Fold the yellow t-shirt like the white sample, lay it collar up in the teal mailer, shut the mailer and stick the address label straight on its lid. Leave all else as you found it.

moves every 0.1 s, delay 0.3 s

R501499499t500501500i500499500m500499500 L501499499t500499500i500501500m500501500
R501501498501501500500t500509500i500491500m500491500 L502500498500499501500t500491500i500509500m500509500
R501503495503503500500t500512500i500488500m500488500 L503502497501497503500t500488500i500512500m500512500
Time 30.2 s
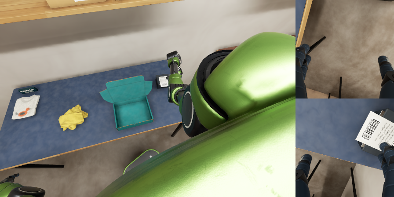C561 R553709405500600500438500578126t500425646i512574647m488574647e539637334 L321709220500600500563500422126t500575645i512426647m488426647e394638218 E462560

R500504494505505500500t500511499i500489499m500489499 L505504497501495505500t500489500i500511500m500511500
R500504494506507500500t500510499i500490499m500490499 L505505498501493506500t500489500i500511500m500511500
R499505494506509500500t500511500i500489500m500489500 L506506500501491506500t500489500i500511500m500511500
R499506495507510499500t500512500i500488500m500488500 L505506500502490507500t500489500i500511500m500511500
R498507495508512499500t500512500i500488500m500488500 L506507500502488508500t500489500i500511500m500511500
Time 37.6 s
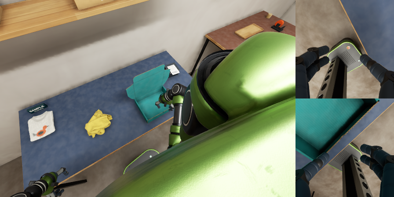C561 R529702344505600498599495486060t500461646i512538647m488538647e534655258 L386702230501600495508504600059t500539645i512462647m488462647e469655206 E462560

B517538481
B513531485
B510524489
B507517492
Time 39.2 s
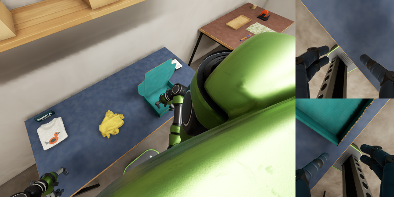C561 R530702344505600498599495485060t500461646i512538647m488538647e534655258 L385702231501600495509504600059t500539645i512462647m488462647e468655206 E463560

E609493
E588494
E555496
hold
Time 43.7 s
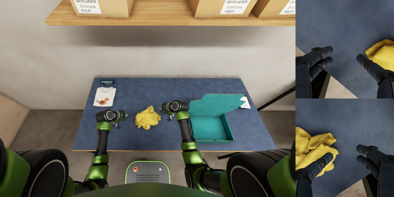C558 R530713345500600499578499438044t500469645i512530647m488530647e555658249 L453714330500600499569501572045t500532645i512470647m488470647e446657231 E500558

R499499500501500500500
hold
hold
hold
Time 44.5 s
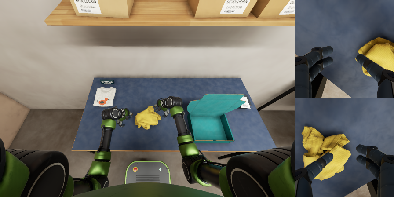C558 R524715351500600500579500439044t500469645i512530647m488530647e554657256 L459716333500600500570500571045t500531645i512470647m488470647e445658234 E500558

R494506495502485507500t500511497i500491498m500491498
R493507494503482507500t500496501i500503501m500503501
R493508494502481508500
R493509496503481508500
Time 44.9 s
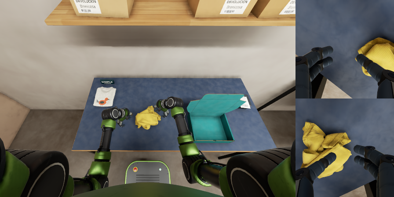C558 R522716351496600501585504447033t500475644i512525646m488525646e554657256 L459716333500600500570500571045t500531645i512470647m488470647e445658234 E500558

R494509496502481508500t500497501
R494509496503481508500
R495509496503482508500
R495510497502482508500
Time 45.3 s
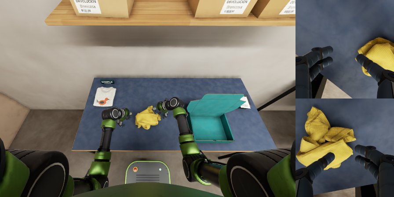C558 R519719349486599502594514468039t500472645i512527646m488527646e554657257 L459716333500600500570500571045t500531645i512470647m488470647e445658234 E500558

R496512498502484507500
R495518498501489504500
R493523498
R494523498
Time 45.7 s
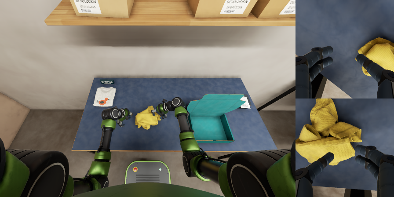C558 R517723348476597500597524490040t500471645i512528646m488528646e554657261 L459716333500600500570500571045t500531645i512470647m488470647e445658234 E500558

R496519498
R499511498
R500505499
hold
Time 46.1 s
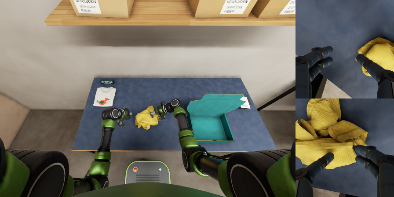C558 R515730348474597499597526497040t500471645i512528646m488528646e554656265 L459716333500600500570500571045t500531645i512470647m488470647e445658234 E500558

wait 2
Rt500504500i500496500m500496500
Rt500505500i500495500m500495500
Rt500505500
Rt500505500i500495500m500495500
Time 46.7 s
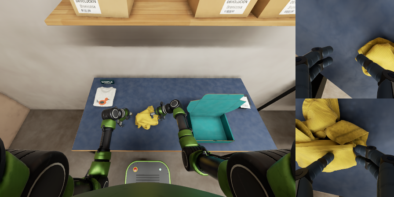C558 R515733348474597499597526497040t500471645i512528646m488528646e554656266 L458716333500600500570500571045t500531645i512470647m488470647e445658234 E500558

Rt500505500i500495500m500495500
Rt500505500i500495500m500495500
Rt500505500i500495500m500495500
Rt500505500i500495500m500495500
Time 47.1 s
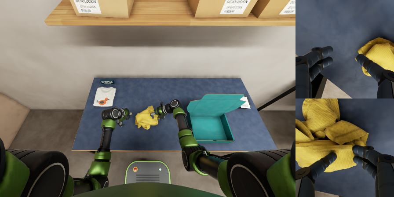C558 R515733348474597499597526497029t500476645i512523646m488523646e554656266 L459716333500600500570500571045t500531645i512470647m488470647e445658234 E500558

Rt500505500i500495500m500495500
Rt500505500i500495500m500495500
Rt500505500i500495500m500495500
Rt500505500i500495500m500495500
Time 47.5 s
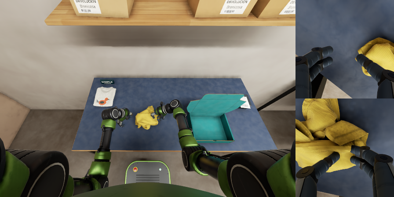C558 R515733348474597499597526497017t500483645i512517647m488517646e554656266 L459716333500600500570500571045t500531645i512470647m488470647e445658234 E500558

Rt500505500i500495500m500495500
Rt500505500i500495500m500495500
Rt500505500i500495500m500495500
Rt500505500i500495500m500495500
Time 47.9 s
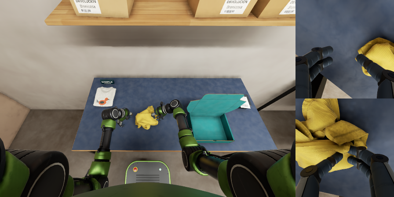C558 R515733348474597499597526497005t500489645i512511647m488511647e554656266 L459716333500600500570500571045t500531645i512470647m488470647e445658234 E500558

Rt500505500i500494500m500495500
Rt500505500i500493500m500495500
Rt500514493i500488494m500490495
Rt500528483i500477487m500479489
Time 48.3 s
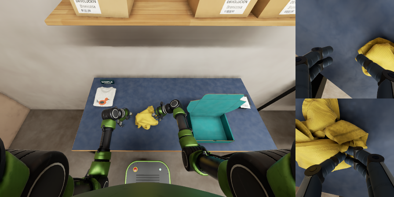C558 R515733348474597499597526497000t500494646i512507647m488505647e554656266 L459716333500600500570500571045t500531645i512470647m488470647e445658234 E500558

Rt500536473i500469480m500472482
Rt500534475i500470482m500474484
hold
Rt500524482m500483489
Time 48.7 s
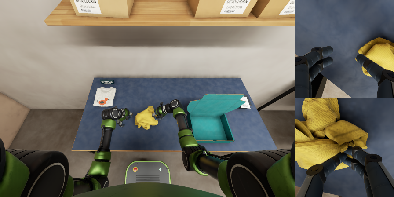C558 R515733348474597499597526497000t500497646i512505648m488501646e554656266 L459716333500600500570500571045t500531645i512470647m488470647e445658234 E500558

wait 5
R500494498
R501489496
R501483495
R502480495
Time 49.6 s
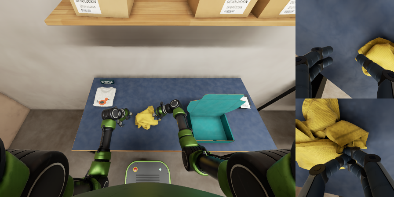C558 R515733348474597499597526497000t500505641i512502646m488492642e554656266 L459716333500600500570500571045t500531645i512470647m488470647e445658234 E500558

R502478495
R502479495
R501481495
R501483496
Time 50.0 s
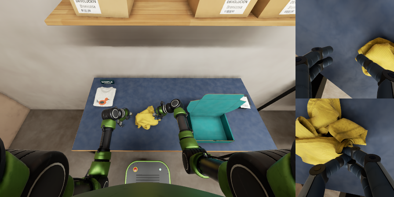C558 R516728347474597500597526497000t500505641i512502646m488492642e554656263 L459716333500600500570500571045t500531645i512470647m488470647e445658234 E500558

R501489497
hold
hold
hold
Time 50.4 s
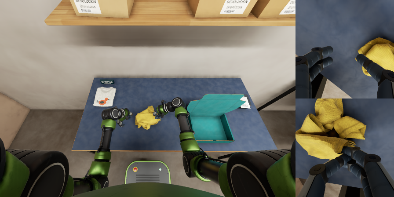C558 R516721345474597500597526497000t500505641i512502646m488492642e554657260 L459716333500600500570500571045t500531645i512470647m488470647e445658234 E500558

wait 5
R502493498500502500500 L504503500500503500500t500499500i500501500m500501500
R504485498500505500500 L508507501500506500500t500490498i500507499m500507499
R506478497500508500500 L512510502500509500500t500497500i500503500m500503500
R507475497500510500500 L513512502500511500500t500492498i500507499m500507499
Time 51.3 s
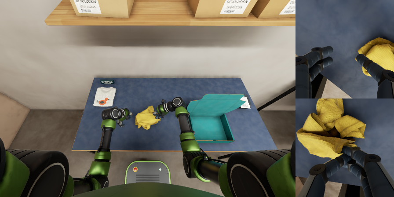C558 R516720345474597499597526497000t500505641i512502646m488492642e554657260 L459716333500600500570500571045t500531645i512470647m488470647e445658234 E500558

R508474497499510500500 L514513503500512500500t500481494i500516496m500516496
R508474497499510500500 L514513503500512499500t500496500i500503500m500503500
R508475497499510501500 L513512503501511499500t500507503i500496502m500496502
R506479497500508500500 L511510502501509500500i500492502m500492502
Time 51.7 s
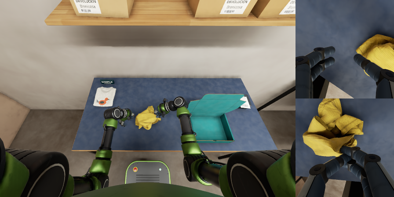C558 R518714344474597501596526489000t500505641i512502646m488492642e555657256 L462720334499600500576501565034t500526644i512474646m488474646e445658237 E500558

R504486498500505500500 L507506501500506500500
L503503500500503500500
hold
hold
